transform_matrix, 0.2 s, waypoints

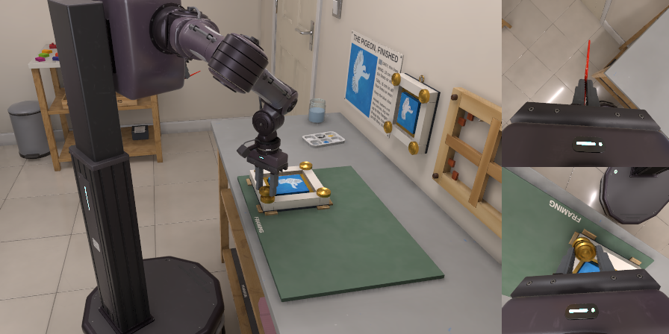R 199 -379 83, 0 0 -100, -9 100 0, 40. L 439 362 197, 41 8 -91, 18 -98 0, 3. Base. Camera -546 -1147 725, 59 66 -47, 75 -66 1
right matrix: -0.996 -0.091 -0.004 0.199 -0.091 0.996 -0.003 -0.379 0.004 -0.002 -1.000 0.083; gripper: 0.040
left matrix: 0.893 0.178 0.415 0.439 0.160 -0.984 0.077 0.362 0.422 -0.002 -0.907 0.197; gripper: 0.003
base: 0.000 0.000 0.000

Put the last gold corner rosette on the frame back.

right matrix: -0.995 -0.097 0.001 0.230 -0.097 0.995 -0.001 -0.329 -0.001 -0.001 -1.000 0.081; gripper: 0.030
left matrix: 0.893 0.178 0.414 0.439 0.161 -0.984 0.076 0.362 0.421 -0.001 -0.907 0.197; gripper: 0.000
